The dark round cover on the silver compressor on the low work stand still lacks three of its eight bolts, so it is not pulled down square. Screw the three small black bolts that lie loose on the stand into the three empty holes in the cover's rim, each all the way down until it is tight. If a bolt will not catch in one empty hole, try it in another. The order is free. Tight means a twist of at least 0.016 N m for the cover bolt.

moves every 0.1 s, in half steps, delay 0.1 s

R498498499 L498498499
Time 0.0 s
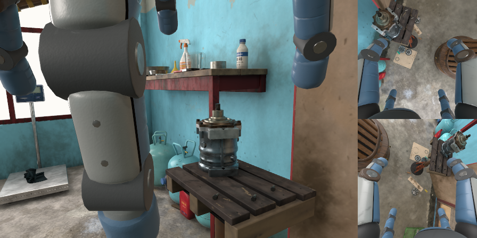C509 R494498295502583555600501495195t500390679i609500679m500609679r391500679e388443266 L438480440529592472497472404196t500610679i610500679m500390679r390500679e326438417

Ri503500499r497500499
Ri513500494r487500494
Ri523500489r477500489
Ri526500486r474500486
Ri521500486r479500486
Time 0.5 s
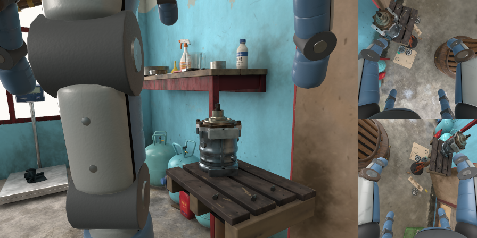C509 R494498295502583555600501495195t500390679i627500671m500609679r373500671e389443266 L439480440529592472497472404196t500610679i610500679m500390679r390500679e326438417

Ri513500489r487500489
Ri505500495r495500495
Ri507500494r493500494
hold
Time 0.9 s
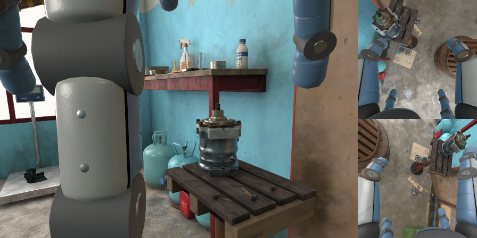C509 R494498295502583555600501495195t500390679i639500663m500609679r361500663e389443266 L439480440529592472497472404196t500610679i610500679m500390679r390500679e326438417

R502494507t500506500m500494500
R507486516t500512500m500489500
R509480523t500511500m500489500
R509478523t500509500m500489500
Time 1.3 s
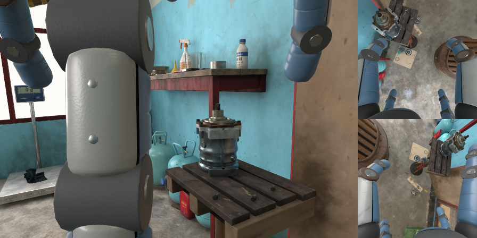C509 R495496297502583555600501495181t500400679i646500658m500601679r354500658e389443266 L439480440529592472497472404196t500610679i610500679m500390679r390500679e326438417

R507482516t500506500m500489500
Rt500505500m500489500
Rt500505500m500489500
Rt500507500m500489500
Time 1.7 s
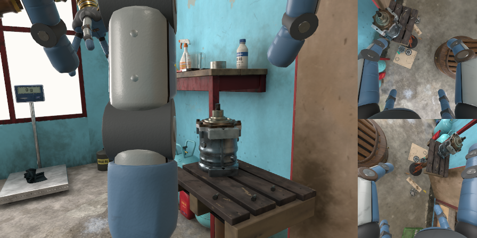C509 R497493300502583555600501495159t500408679i646500658m500587679r354500658e391443268 L439480440529592472497472404196t500610679i610500679m500390679r390500679e326438417

Rt500508500m500489500
Rt500508500m500489500
Rt500508500m500489500
R497498500t500508500m500489500
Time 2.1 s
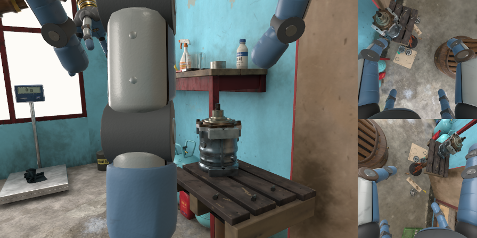C509 R496493300502583555600501495136t500418679i646500658m500574679r354500658e391443268 L439480440529592472497472404196t500610679i610500679m500390679r390500679e326438417

Rt500508500m500488500
Rt500508500m500488500
Rt500508500m500488500
Rt500511500m500487500
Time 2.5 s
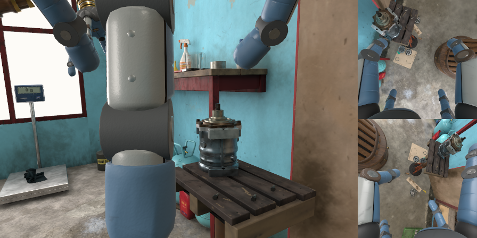C509 R496493300502583555600501495114t500427679i646500658m500561679r354500658e391443268 L439480440529592472497472404196t500610679i610500679m500390679r390500679e326438417

Rt500512499m500487498
Rt500512500m500487493
R504494508501502498500t500512500m500488489
R512488523501506498500t500512500m500489487
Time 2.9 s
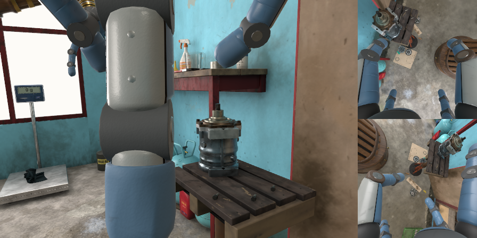C509 R496493300502583555600501495080t500443679i646500658m500543675r354500658e391443268 L439480440529592472497472404196t500610679i610500679m500390679r390500679e326438417

R522478539503508497500t500513495m500488490
R531468557505512497500t500513490m500489495
R539458572507516495500t500510488m500490498e517502527
R546446583509518495500t500511489m500494499e520502532
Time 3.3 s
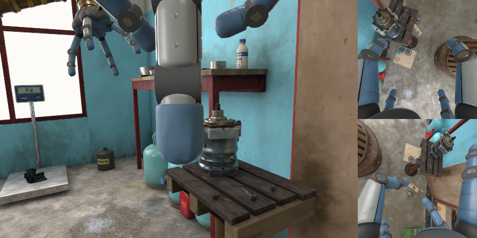C509 R502488311508582557599499487048t500461671i646500658m500529663r354500658e393443269 L439480440529592472497472404196t500610679i610500679m500390679r390500679e326438417

R549436591512520492500t500510494m500495500e522502529
R550426599515520492500t500508497m500496500e524502528
R548418598516522493500t500505499e525500526
R544410597519520493500t500504500m500498500
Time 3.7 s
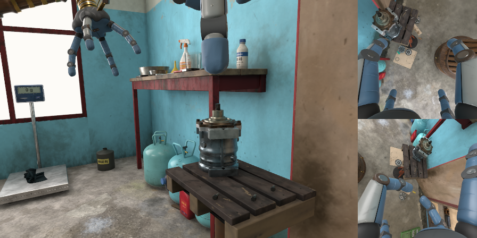C509 R514473332521576562596497472031t500472663i646500658m500522663r354500658e398444276 L439480440529592472497472404196t500610679i610500679m500390679r390500679e326439417

R536408590519518493500t500504500
R532410584521518494500t500505500
R525418573521516494500t500503498i499500501m500496497r501500501
R518426559518512494500t500502500i500500499m500499500r500500499
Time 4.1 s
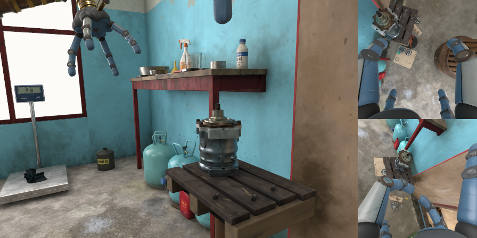C509 R523453351533566568591498458024t500478663i646500658m500521663r354500658e404443281 L439480440529592472497472404196t500610679i610500679m500390679r390500679e326438417

R510438547515508494500t500501500
R507454535511506496500m500502501
R503472518507504498500i503500497r497500497
R500488506i503500497r497500497
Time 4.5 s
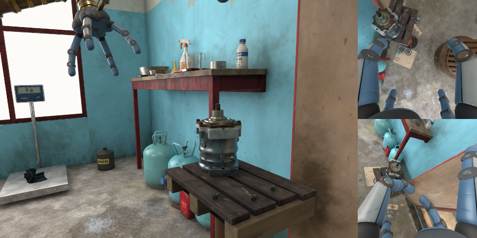C509 R526441361539559571588500452022t500479663i641500662m500520663r359500662e407443284 L438480441529592472497472404196t500610679i610500679m500390679r390500679e326438417

R498498499503500500500i503500497r497500497
hold
Ri503500497r497500497
Ri506500495r497500497
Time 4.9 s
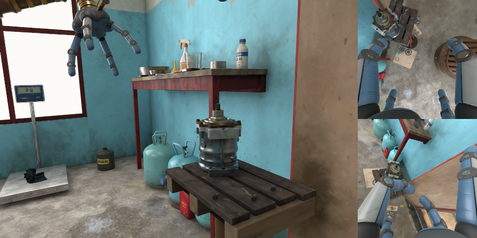C509 R526441362539558572588500452022t500479663i640500663m500521663r360500663e407443284 L439480440529592472497472404196t500610679i610500679m500390679r390500679e326438417

R498500499r497500498 L498502499
R498506499i507500493e503508503 L498508499e502508501
R498514499i503500497r495500496e503516503 L497514497e502516501
R498520499i502500498r495500495e503522503 L497518497e503524500
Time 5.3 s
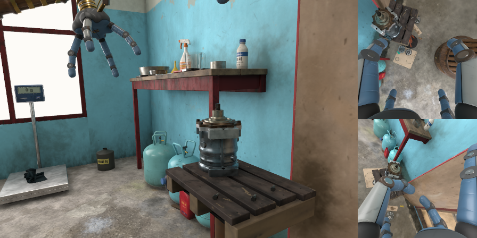C509 R526442362539558572588500452022t500479663i644500659m500521663r359500662e407443284 L438481441529592472497472404196t500610679i610500679m500390679r390500679e326439417

R498524499r496500496e503528503 L498524499e503528500
R498532499i504500496r497500497e502534501 L498532499e504534501
R500538497r497500497e502538501 L498538499e502538501
R500542497e500540500 L498542499e503540500
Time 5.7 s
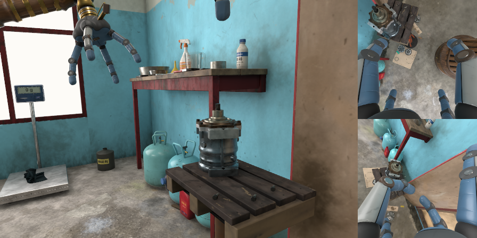C509 R526449362539558572588500452022t500479663i643500660m500521663r358500661e407449284 L438488441529592472497472404196t500610679i610500679m500390679r390500679e326445417

R498548499i503500497e498540499 L498548499e501540498
R498546499r497500497e498540499 L500546497e501540498
R497542497r497500497e500540500 L500542497e503540500
R497538497i503500497r497500497e502540501 L498538499e502540501
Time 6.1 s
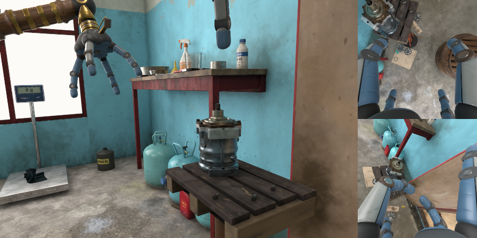C509 R526459362539557572588500452022t500479663i642500661m500521663r360500663e406458284 L439498441529591472497472404196t500610679i610500679m500390679r390500679e326454417

R498536499r494500494e503540503 L497538497e502540501
R498536499e503540503 L498538499e503540500
R498540499i503500497e502540501 L498538499e503540500
R498538499e502540501 L498536499e503540500
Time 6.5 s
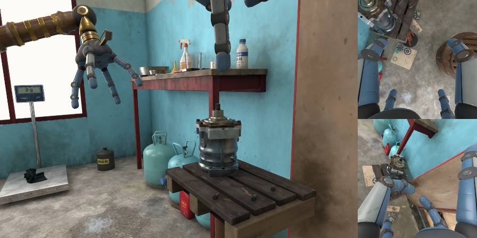C509 R526468362539557572588500452022t500479663i641500662m500521663r360500663e406467284 L438507441529592472497472404196t500610679i610500679m500390679r390500679e326463417

R500538497i503500497e502540501 L498538499e502540501
R498538499i503500497e503540503 L498538499e502540501
R498538499i503500497e503540503 L498538499e503540500
R498536499i507500494e503540503 L498536499e503540500
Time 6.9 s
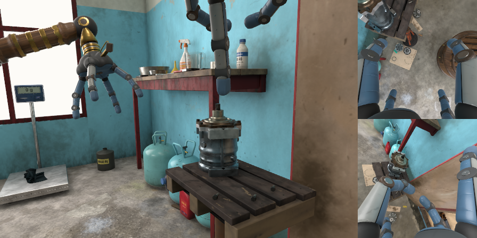C509 R526477362539557572588500452022t500479663i639500664m500521663r360500663e406476284 L438516441529591472497472404196t500610679i610500679m500390679r390500679e325471417

R500538497e502540501 L500540497e503540500
R498540499i508500493e502540501 L500540497e502540501
R498540499i503500497e502540501 L498538499e502540501
R498538499e502540501 L498536499e502540501
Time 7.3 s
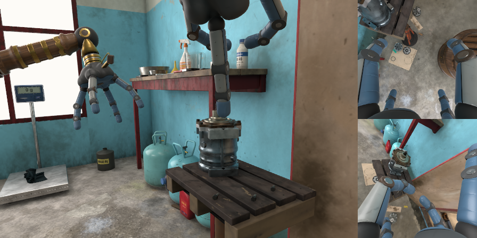C509 R526486362539557572588500452022t500479663i646500658m500521663r360500663e406485284 L439525440529592472497472404196t500610679i610500679m500390679r390500679e326480417

R498536499e502540501 L498538499e503540500
R498536499e503540503 L498538499e503540500
R498538499e503540503 L498538499e503540500
R498538499e503540500 L498538499e502540501
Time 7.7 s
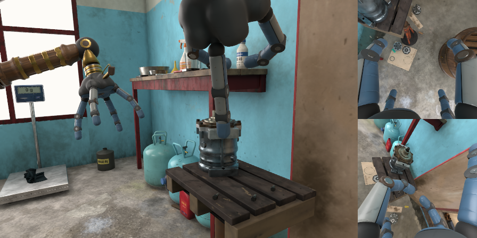C509 R526494362539557572588500452022t500479663i646500657m500521663r360500663e406493284 L438533441529592472497472404196t500610679i610500679m500390679r390500679e326489417

R500540497e503540500 L498540499e500540500
R500540497e502540501 L498540499e501540498
R497538500e502540501 L498538499e503540500
R498536499e503540503 L498536499e502540501
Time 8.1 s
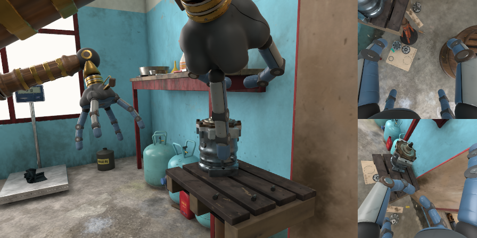C509 R526503362539557572588500452022t500479663i646500657m500521663r360500663e406502284 L438542441529591472497472404196t500610679i610500679m500390679r390500679e326498417

R500538497e502540501 L498538499e502540501
R500538500e502540501 L498538499e503540500
R500540497e502540501 L498538499e503540500
R498540499e502540501 L498540499e502540501
